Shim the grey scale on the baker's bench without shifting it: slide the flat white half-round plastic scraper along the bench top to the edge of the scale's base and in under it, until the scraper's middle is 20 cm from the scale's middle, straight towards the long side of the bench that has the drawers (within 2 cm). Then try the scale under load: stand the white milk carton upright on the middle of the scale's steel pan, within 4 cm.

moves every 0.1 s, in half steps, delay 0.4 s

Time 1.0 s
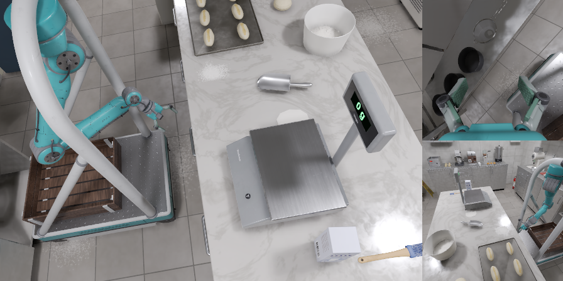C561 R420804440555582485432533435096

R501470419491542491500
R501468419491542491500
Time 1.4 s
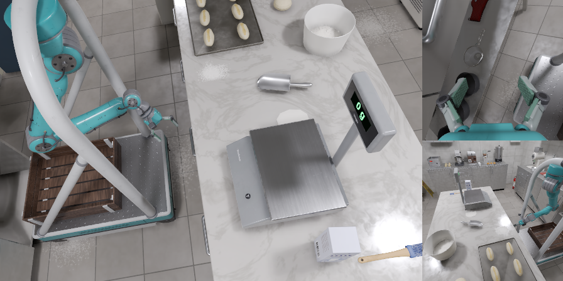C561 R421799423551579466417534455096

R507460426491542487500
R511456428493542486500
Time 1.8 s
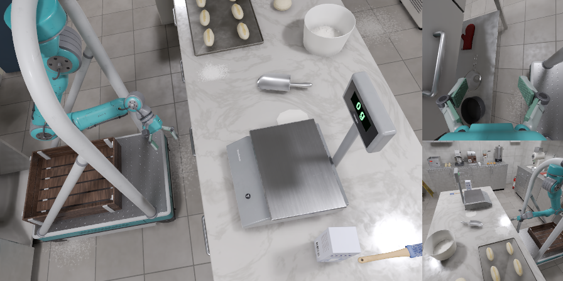C561 R421792407542574447410538481096

R529440432496538480500
R537434433497538477500
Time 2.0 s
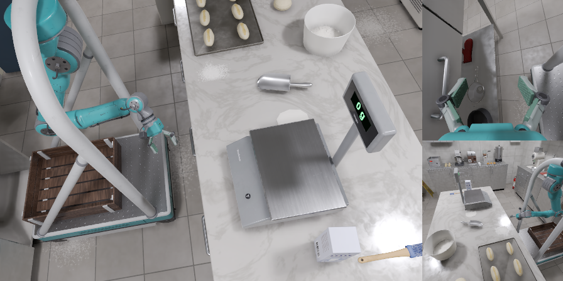C561 R422788399537570439410543494096

R544428436501536474500
R551424440502532472500
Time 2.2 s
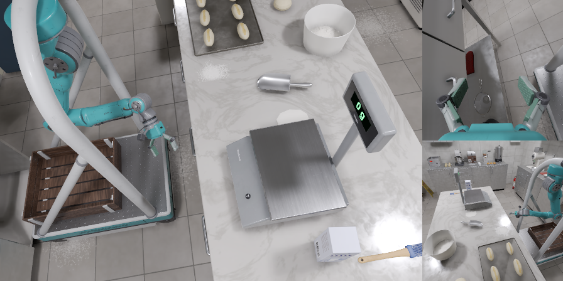C561 R426781389531567432414550510096

R556424444504528471497
R561424448506522472500
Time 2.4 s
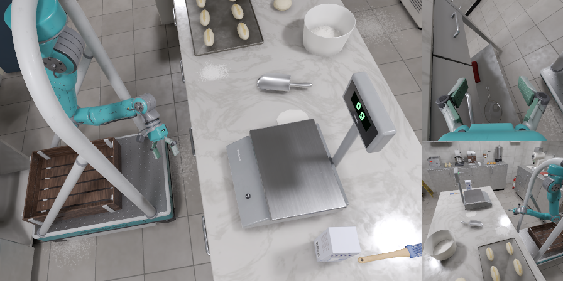C561 R429776384528564429419556519096

R564424454507518470491
R567424458507514470500
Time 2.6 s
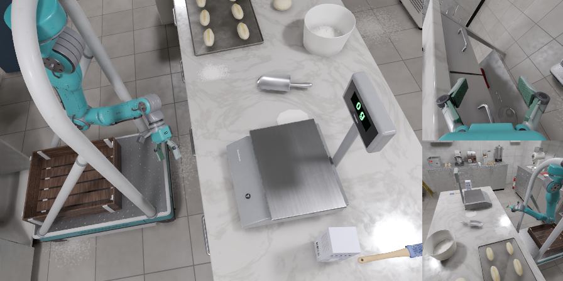C561 R434768377525563426428563529096

R567424462509510471488
R570424466511506472500
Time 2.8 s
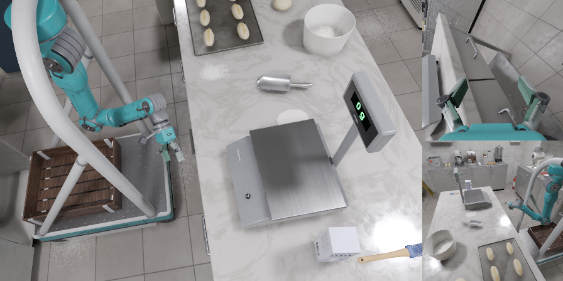C561 R441759372526562426438570537096

R575426470512502473493
R577428475514498473500
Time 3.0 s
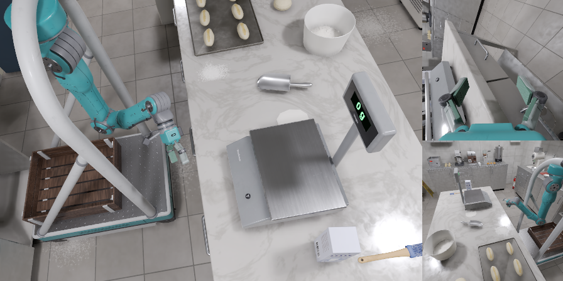C561 R449751367528561426449575543087

R580430479518496475493
R584434483519494478500
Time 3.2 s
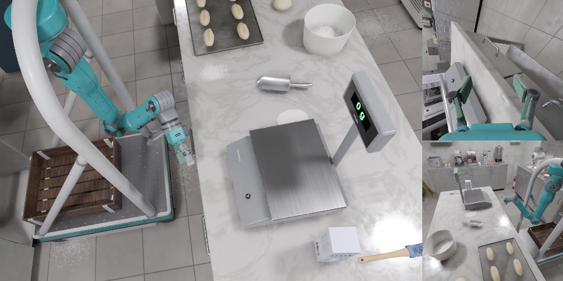C561 R457743363533561428458578547081

R586436489521490479493
R587438493522488479500
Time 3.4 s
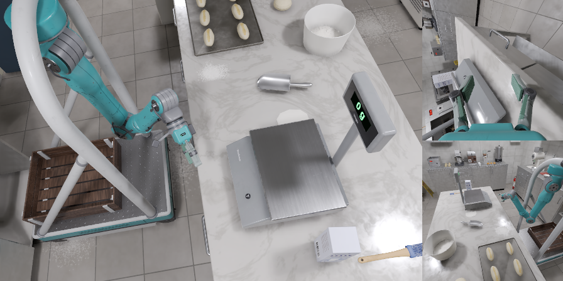C561 R466735360539562432466579551074

R589442496525486483492
R593446503526482486500
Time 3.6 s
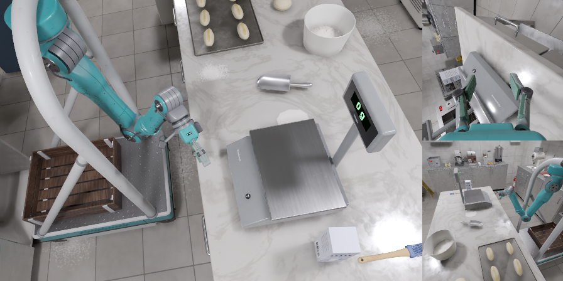C561 R475728359546563437471577557067

R593448509530480487491
R594452520533480491500
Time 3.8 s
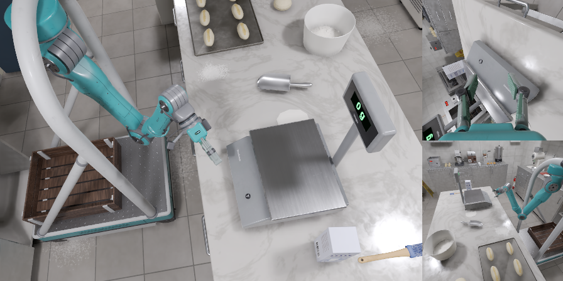C561 R485722358553564445475574562061

R595456528535480491490
R594462536537480495500
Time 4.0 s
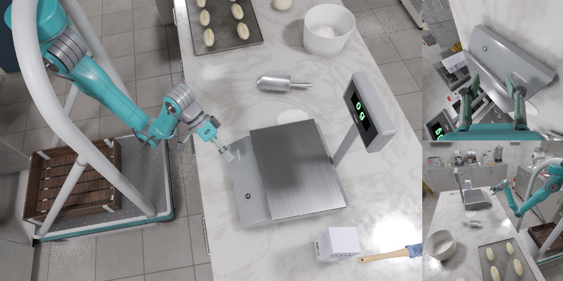C561 R496716358559567455474569568053

R591470546539482500490
R589480556540484505500
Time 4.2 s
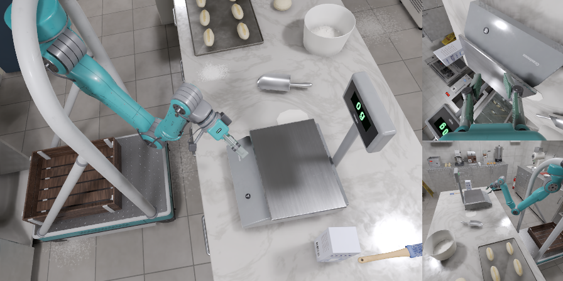C561 R506710360564569468471561574045

R586490563538488508492
R583502568534492511500
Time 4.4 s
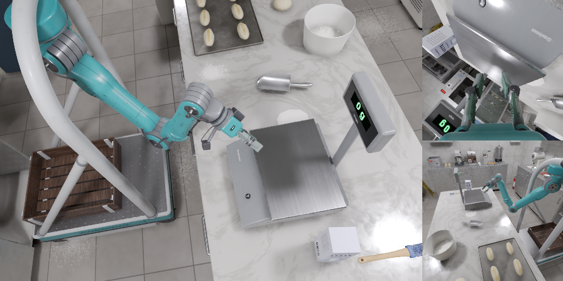C561 R517706363567572482467551580036

R579512573531496514492
R574524575527502514500
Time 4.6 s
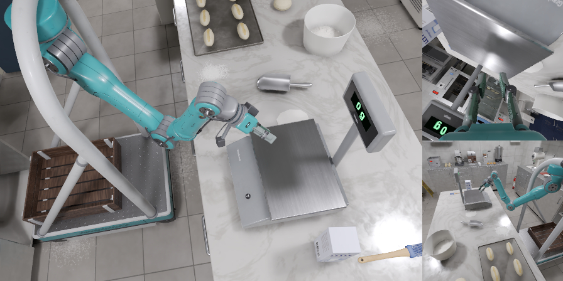C561 R527704369566575497461538584027

R569536575523506517495
R563548574518510519500
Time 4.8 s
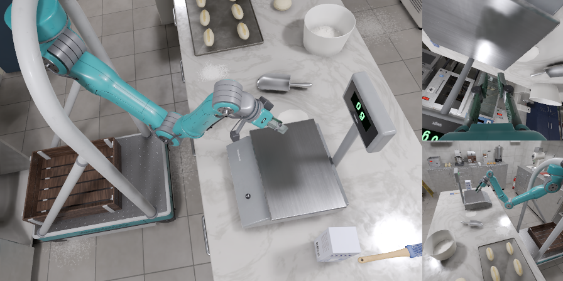C561 R536704376563577509457525587020

R557558572513512519494
R552568570507516519500
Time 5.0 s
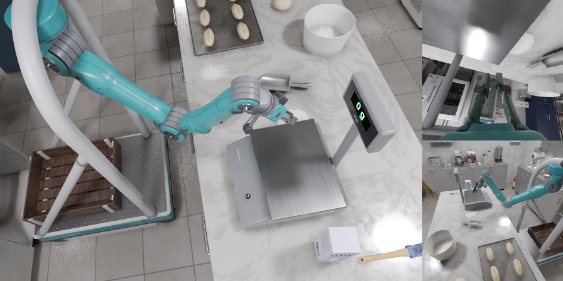C561 R545706384558580517456513589012

R546576564503518519500
R537582559497520516500
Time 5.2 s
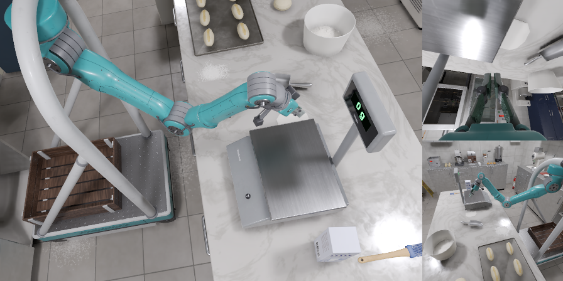C561 R552711392552583521459503591006

R528586550493520516500
R518576539490518513500
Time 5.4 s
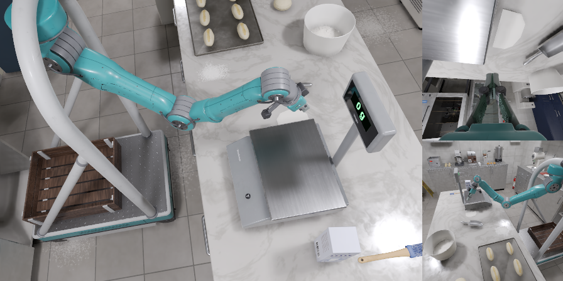C561 R558718400547586521464497593000

R511556525490514508500
R505532513493508506500
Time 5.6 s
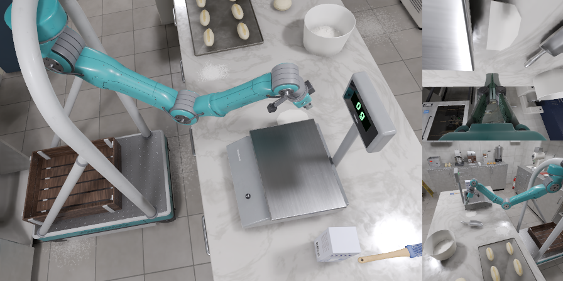C561 R563727406543589517471495596000

R499512506
hold
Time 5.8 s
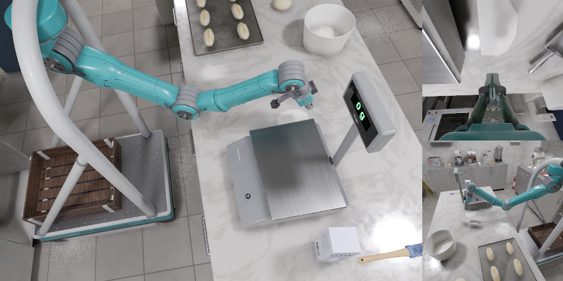C561 R565735410539592511478497598000

hold
hold
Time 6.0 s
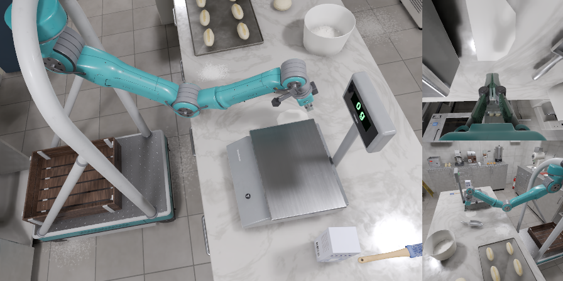C561 R566739412537593507481500598000

hold
hold
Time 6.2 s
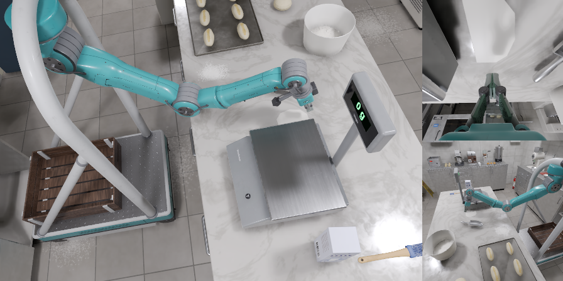C561 R566740412537593507482500598000

R496494498
hold
R496496498
hold
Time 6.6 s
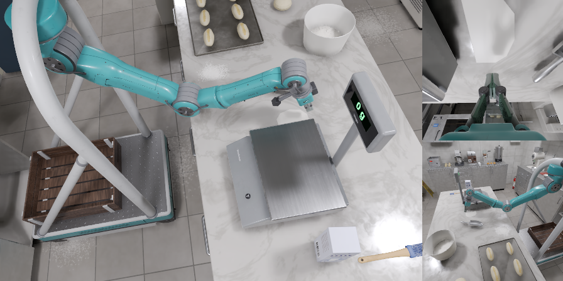C561 R566740412537593507481500598000

hold
R500516500499500506500
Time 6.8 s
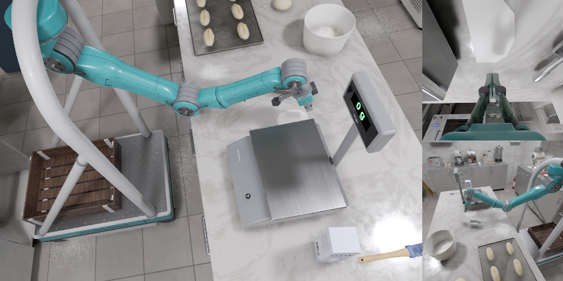C561 R566740412537593507482500598000

R502536501497500512500
R502544501497500512500
R500544500499500508500
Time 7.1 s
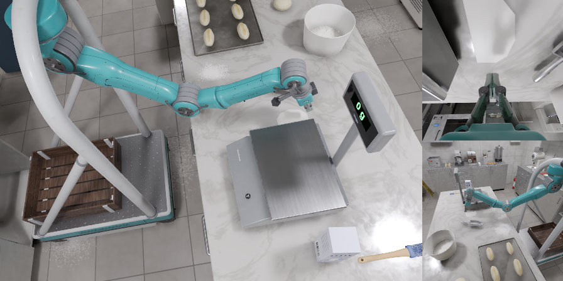C561 R566740412537593507482500598000

R499536497
R496526498
